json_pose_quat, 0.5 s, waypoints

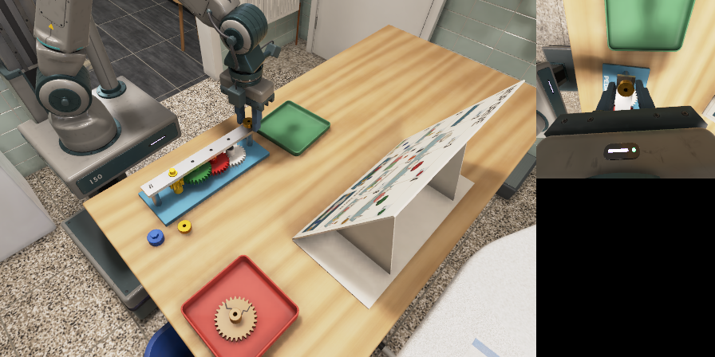R 456 236 88, 0 2 -100, 99 13 0, 34. Base. Camera 885 -178 617, -41 47 -78, 74 68 1
{"arm": {"position": [0.456, 0.236, 0.088], "rotation": [0.007, -0.661, -0.751, -0.005], "gripper": 0.034}, "base": [0.000, 0.000, 0.000]}

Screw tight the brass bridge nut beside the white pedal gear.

{"arm": {"position": [0.455, 0.235, 0.089], "rotation": [0.004, -0.145, -0.989, -0.008]}}
